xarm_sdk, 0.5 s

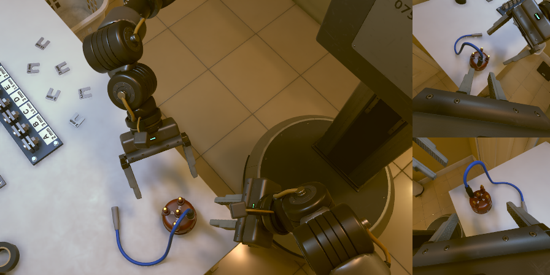R 506 -185 90, 25 68 -69, 95 -32 3, 110. L 471 -59 136, 39 -55 -74, -80 -60 2, 32. Camera 593 47 929, -24 -28 -93, -76 65 0
right.set_servo_cartesian([506.2, -185.0, 89.7, 177.7, -46.5, 73.1])
right.set_gripper_position(850)
left.set_servo_cartesian([470.7, -58.9, 136.1, 178.6, -42.2, -52.3])
left.set_gripper_position(245)

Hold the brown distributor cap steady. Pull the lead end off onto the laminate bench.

right.set_servo_cartesian([511.9, -163.7, 70.1, 179.5, -44.9, 73.8])
left.set_servo_cartesian([481.1, -74.2, 113.7, 180.0, -39.9, -50.7])
